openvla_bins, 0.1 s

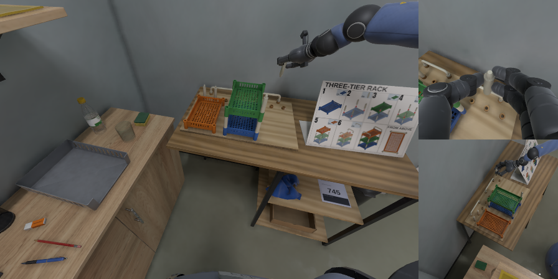R 375 -377 835, -12 -18 98, 99 -11 10, 10, tips 0 -17 176, 15 15 178, -15 16 178. Base. Camera 629, -1 -69 -72

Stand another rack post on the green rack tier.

116 131 128 126 133 133 0 128 128 128 128 128 128 128 128 128 128 128 128
